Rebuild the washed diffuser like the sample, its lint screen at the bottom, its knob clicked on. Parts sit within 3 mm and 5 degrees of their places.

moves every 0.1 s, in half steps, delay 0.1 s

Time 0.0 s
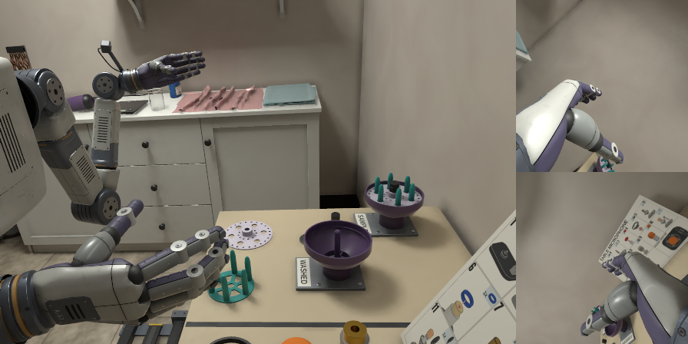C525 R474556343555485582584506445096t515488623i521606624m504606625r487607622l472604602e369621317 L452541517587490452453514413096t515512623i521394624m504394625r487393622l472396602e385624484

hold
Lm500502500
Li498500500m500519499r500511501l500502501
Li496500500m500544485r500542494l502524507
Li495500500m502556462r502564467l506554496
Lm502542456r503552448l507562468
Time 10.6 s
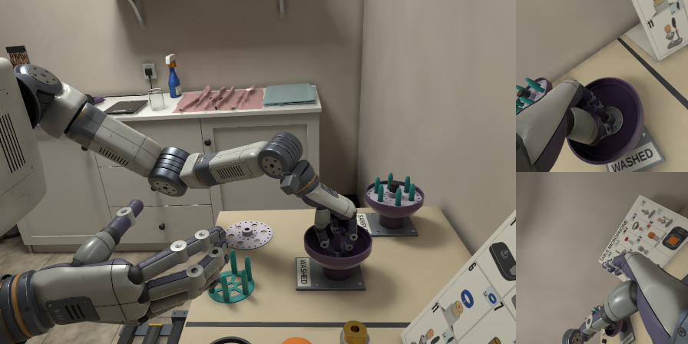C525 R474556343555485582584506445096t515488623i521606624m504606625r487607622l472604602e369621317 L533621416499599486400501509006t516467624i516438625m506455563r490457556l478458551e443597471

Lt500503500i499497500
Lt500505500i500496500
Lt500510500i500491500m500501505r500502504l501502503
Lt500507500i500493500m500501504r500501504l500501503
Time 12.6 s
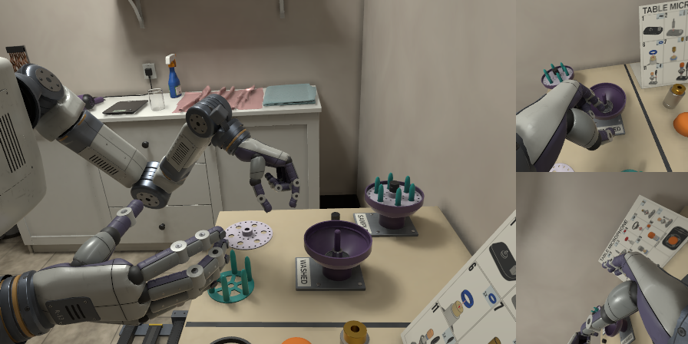C525 R474556343555485582584506445096t515488623i521606624m504606625r487607622l472604602e369621317 L501595419514583446402505483019t516477624i515429625m506457574r490459566l478461560e422613480

L407536510464482496500
L408546508465484495500
L413562508469484496500
L424572507470486497500
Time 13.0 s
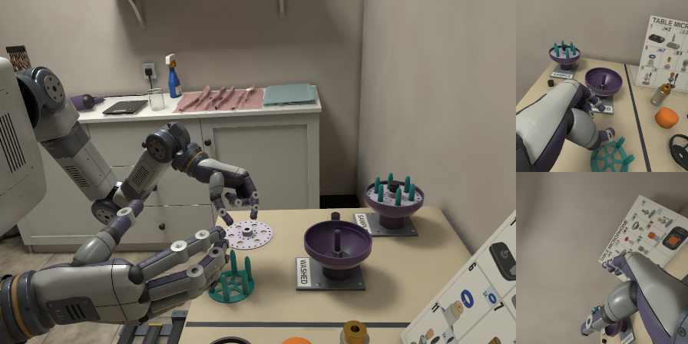C525 R474556343555485582584506445096t515488623i521606624m504606625r487607622l472604602e369621317 L482604420524567429405503470019t516477624i515429625m506457574r490459566l478461560e391624482

L449572505477490498500
L474560503486492498500
L493536501
L498514499
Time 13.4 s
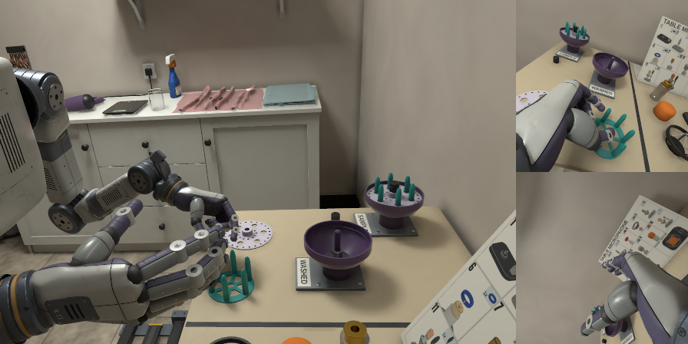C525 R474556343555485582584506445096t515488623i521606624m504606625r487607622l472604602e369621317 L475615421530557424407500464019t516477624i515429625m506457574r490459566l478461560e370625481

hold
hold
L500506500t500507500i500493500
L501514498t500517500i500483500
L501522498
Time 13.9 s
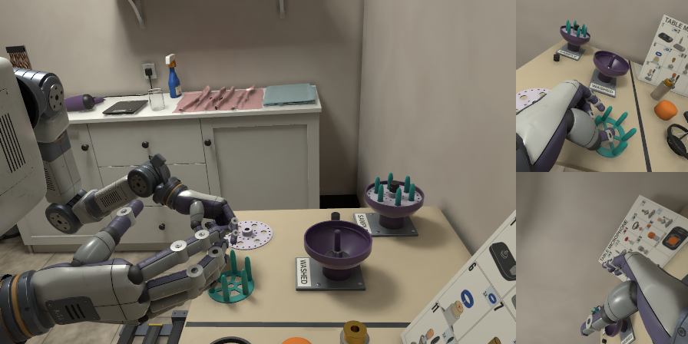C525 R474556343555485582584506445096t515488623i521606624m504606625r487607622l472604602e369621317 L475616421530558424407500464024t515480624i515426625m506457574r490459566l478461560e369625481

L500526500
L498526499
L498526499
L500522500
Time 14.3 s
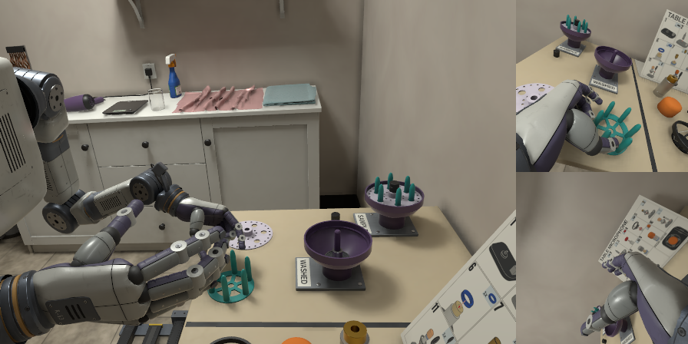C525 R474556343555485582584506445096t515488623i521606624m504606625r487607622l472604602e369621317 L475622420530558424407500464045t516494624i515412625m506457574r490459566l478461560e367624481

L500516500
L500510500
hold
hold
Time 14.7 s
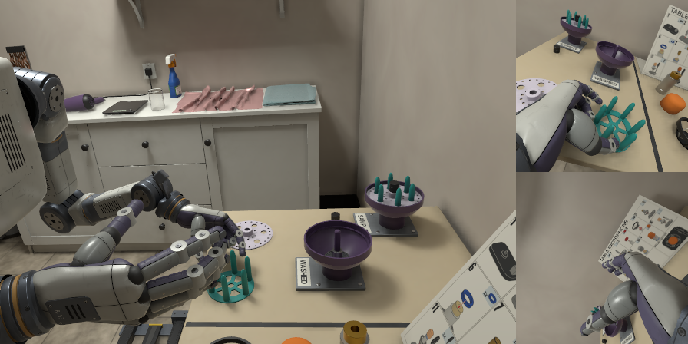C525 R474556343555485582584506445096t515488623i521606624m504606625r487607622l472604602e369621317 L475625420530558424407500464045t516494624i515412625m506457574r490459566l478461560e366624481

hold
Lt500494500i500506500
hold
Li500506500
Lt500495500i500505500
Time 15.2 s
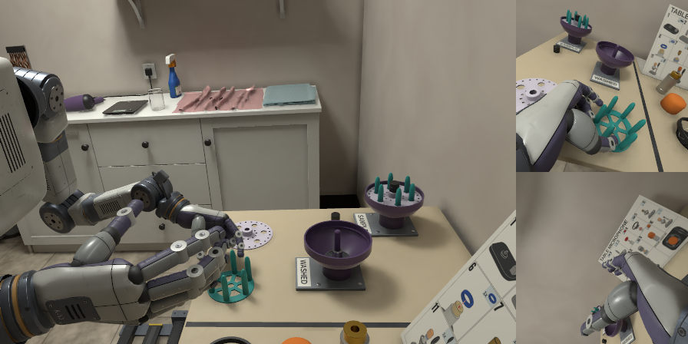C525 R474556343555485582584506445096t515488623i521606624m504606625r487607622l472604602e369621317 L475625420530558424407500464037t516489624i515418625m506457574r490459566l478461560e366624481

Li500505500
Li500505500
Lt500497500i500505500
Li500503500
Lt500491499i501508499m500500498r500500497l501499498
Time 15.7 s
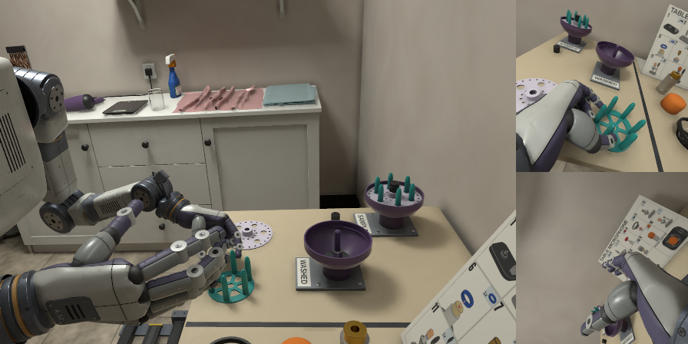C525 R474556343555485582584506445096t515488623i521606624m504606625r487607622l472604602e369621317 L475624420530558424407500464032t515487624i515423625m506457574r490459566l478461560e366624481

Lt500485498i501514498m500500497
L500490500t501484498i502515498m500500497r500500497l501499497
L502470501t501483498i501517497m500500497r500500497l501500497
L513446501m500500497
L532426502498500499500m500500497r500500497l500500498e567506498
